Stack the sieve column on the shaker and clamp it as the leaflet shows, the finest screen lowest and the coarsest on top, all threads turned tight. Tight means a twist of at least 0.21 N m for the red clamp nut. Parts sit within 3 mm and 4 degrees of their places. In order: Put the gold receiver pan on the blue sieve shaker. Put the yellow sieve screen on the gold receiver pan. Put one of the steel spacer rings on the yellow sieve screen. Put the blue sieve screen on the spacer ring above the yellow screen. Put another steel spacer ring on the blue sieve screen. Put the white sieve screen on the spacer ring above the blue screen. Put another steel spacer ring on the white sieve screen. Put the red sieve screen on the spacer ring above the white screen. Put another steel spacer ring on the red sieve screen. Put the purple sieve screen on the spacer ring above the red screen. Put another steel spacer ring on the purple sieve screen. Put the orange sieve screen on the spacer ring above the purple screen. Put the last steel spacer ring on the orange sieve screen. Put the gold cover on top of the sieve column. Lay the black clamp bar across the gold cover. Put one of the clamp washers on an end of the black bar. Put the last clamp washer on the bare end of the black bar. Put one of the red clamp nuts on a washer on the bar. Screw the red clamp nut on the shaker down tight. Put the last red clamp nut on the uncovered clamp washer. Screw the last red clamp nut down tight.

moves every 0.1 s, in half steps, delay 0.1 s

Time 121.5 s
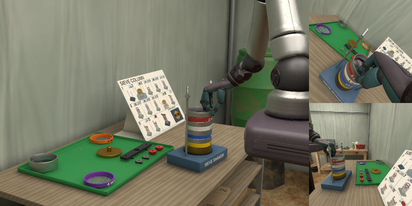C513 R550587589484599503407484533002t516535624i521551626m504552624r487551622l473550609e587463543

hold
R502502499
R503502498
hold
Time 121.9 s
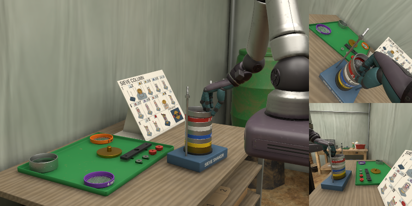C513 R550587590484599503407484533002t516535624i521551626m504552624r487551622l473550609e587463543

Rt501510497i499498499r501499499
Rt500503499i500499500r500499500
Rt500499500i500501500m500501500r500501500l500501500
Rt500497500i500503501m500504500r500503500l500504500
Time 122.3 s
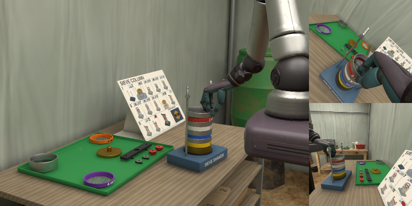C513 R550588589484599503407484533002t516534624i521551626m504552624r487551622l473550609e587463543

Rt500495500i500508502m500506500r500505500l500505500
Rt500493500i500515501m500508501r500509499l500513500
Rt499496500i500510499m500506501r500509500l500510500
R502500499t499502500m500504501r500507500l500508500
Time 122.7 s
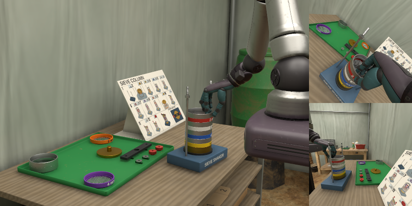C513 R550588589484599503407484533018t516528624i521561627m504560625r487558621l472560609e587463543

Ri500500499
hold
hold
hold
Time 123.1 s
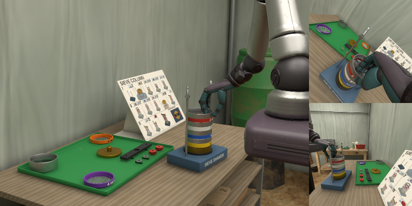C513 R550588589484599503407484533017t515531624i521563626m504562625r487564621l472565609e587463543

R502488499
R500476500
R498460501499504498500
R492452503498508497500
R484458509497520492500
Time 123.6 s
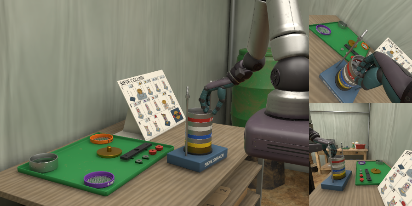C513 R550584590485599503407485534017t515531624i521563626m504562625r487564621l472565609e587460538

R475472514496530488500t500495500i500505500m500506500r500505500l500506500
R469486515495538484500t500483500i500517500m500516500r500515500l499517500
R466496518494540482500t500472500i500528500m500528500r501522501l499525499
R466504521494536485500t501468500i500534499m500534500r501531501l500525496
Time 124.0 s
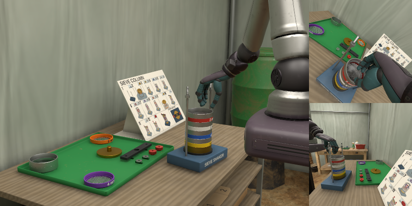C513 R546580592492600502413492548039t515520625i521574626m504574626r487574622l472577610e585458531

R464510522495532486500t501470496i500532494m500531497r500534497l500524491
R469514518t500479494i500519494m500521496l501516492
R475514514498512494500r500512496
Rt501495498l500505497
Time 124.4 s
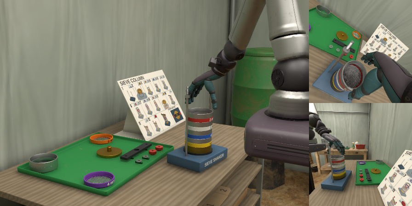C513 R541581595499600500421499561096t516487622i521609622m504608623r487609620l472604602e582459532

R495504504
hold
Rt500499500l500502498
Rt499499500
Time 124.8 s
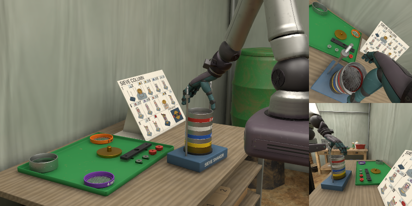C513 R540583596500600500422500563096t517482620i521611621m504612622r488613618l472608600e581459533

hold
R502500499l499503498
R502512499
R504524499
R506536498l500500499
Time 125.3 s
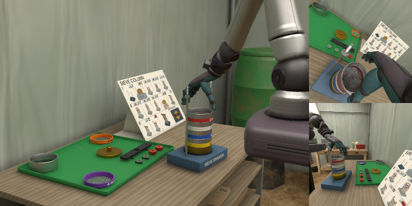C513 R540583596500600500422500563096t516481620i521611621m504612622r488613618l472610598e581460534

R506538498t499505502i500496503m500494503r500494503l501491506
R503530498t499513504i500490505m500488503r500488503l501486508
R503518498i500487504m500488502r500488502
R502510499i500487502m500489501r500489501l500491504
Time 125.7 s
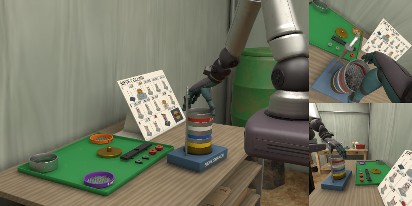C513 R540589596500600500422500563096t515489623i521605624m504604625r488604621l472599605e579462539

R503508498t500503501i500499501m500498501r500498500l500502499
Rt501522503i500493502m500494501
Rt502541502i499482504m500489501
R502496499t502545500i499475504m500487500
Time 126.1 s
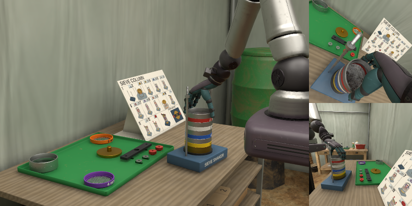C513 R540590596500600500422500563096t515489623i521605624m504602625r488599621l472598606e579462539

R502486499t502546500i499470504m500480499r500498500l500499501
R502468499t502551501i499466503r500493500l500494503
R502452499
R502450499i499470502r500493501
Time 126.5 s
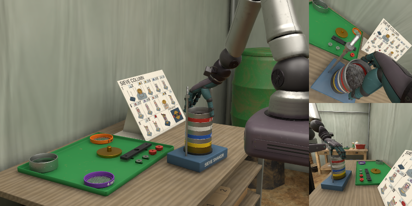C513 R540588595500600500422500563096t515489623i521603625m503601625r488597621l472597606e580461538

R502460499i500474502r500493501
R502474499
hold
Rt500553500i500475502r500495500
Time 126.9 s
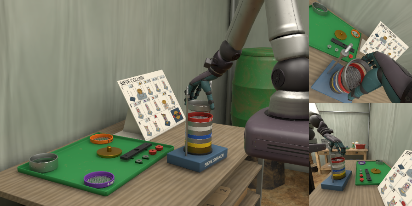C513 R540581595500600500422500563096t516488623i521600625m503601625r487595622l472593608e582459532

hold
hold
R500502500t499552500i500473502r501494501
R500506503
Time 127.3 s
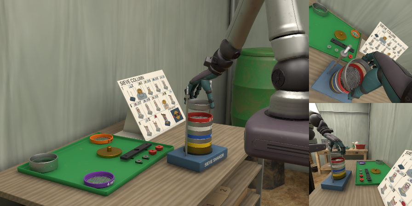C513 R540581595500600500422500563096t516490624i521601625m503601625r487596621l472593608e582459531

R498516504500500497500
R496526505501500494500
R495528504
R497524502t498552501m501480500e498510524
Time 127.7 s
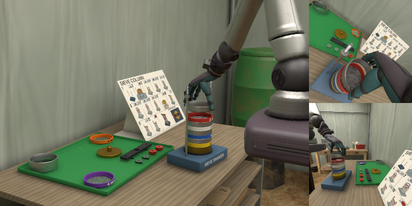C513 R540584596502600500422502563096t516490624i521601625m503601625r488596622l472593608e580460535

Re502506516
hold
hold
hold
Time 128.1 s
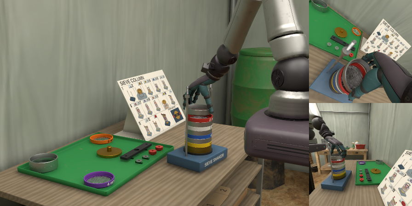C513 R539586597503600500422502563096t514489623i521601625m504601625r488596622l472593608e580461537

hold
R502504496500500497500
R504510495
R502514496500500497500
R503516498
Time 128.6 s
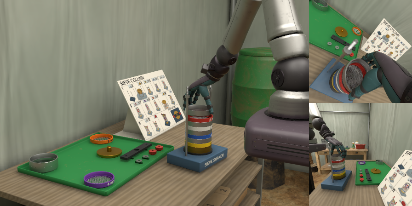C513 R539587596504600500422503563096t514489623i521601625m504601625r488596622l472593608e580461537

R502514499
R502514499
hold
Rt500539504i499481503m500485501r500496500
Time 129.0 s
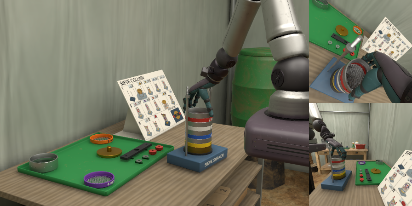C513 R539589596504600500422503563096t514489623i521601625m504601625r488596622l472593608e579462539

Rt500513503i500494501m500495500r500499500
Rt500499500i500501500m500501500r500501500l500501500
Rt500497498i500503500m500503500r500503500l500503499
Rt500496497i500502500m500505500r500504500l500505498
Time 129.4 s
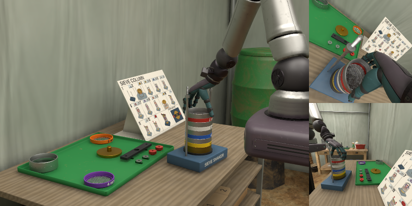C513 R539589596504600500422503563096t514485622i521604624m504603625r488598621l472593608e579462539

Rt500491495i500510496m500511497r500515497l500512494
Rt500491495i500509495m500508497l499514492
Rt501494496i500507496m500504498
Rt500502501i500500499
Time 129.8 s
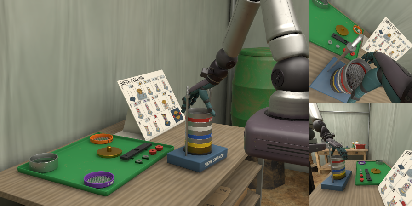C513 R539590596504600500422503563096t514475616i521614620m504613622r488612619l472608600e579462539

Rt500505503i500498501l500502498
Rt500504502
Rt500503501l500502499
Rl500502498
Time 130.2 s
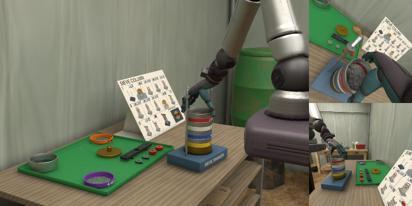C513 R539590596504600500422503563096t515481619i521612621m504613622r488613619l472608600e579462539

Rl500502498
hold
hold
R502488499
R502472499
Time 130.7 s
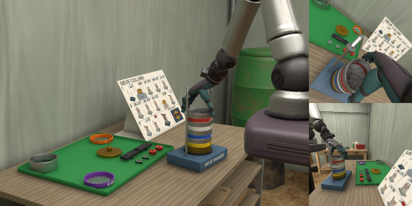C513 R539590596504600500422503563096t515482620i521612621m504613622r488613619l472610598e579462539

R497450492
R490432483500498500500
R469422461500494500500
R447422439500488500500
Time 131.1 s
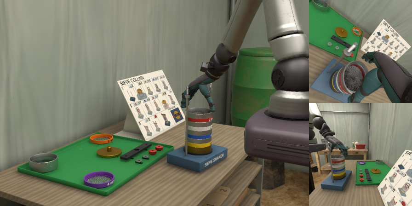C513 R538582595504600500422503562096t515482620i521612621m504613622r488613619l472610598e581458530

R424434425500482500500
R407454419501476502500
R394482422500474503500
R389506428500472503500
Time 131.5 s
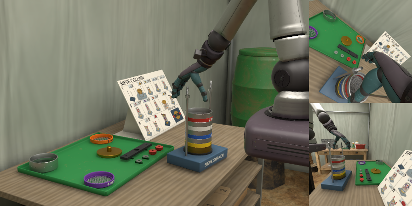C513 R526572584504600501416503554096t515482620i521612621m504613622r488613619l472610598e581456519

R385530433498470501500e459514535
R386548438498468501500
R390562442498468501500
R394568444500470503500
